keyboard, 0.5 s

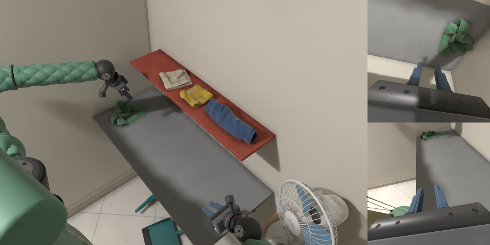R 97 1008 515, -53 53 66, 78 0 63, 28. L -275 915 1056, 31 92 25, -62 0 78, 32. Base. Camera 1164, 0 72 69, 100 0 0

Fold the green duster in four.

L> d2 f86 w51 i1 l1
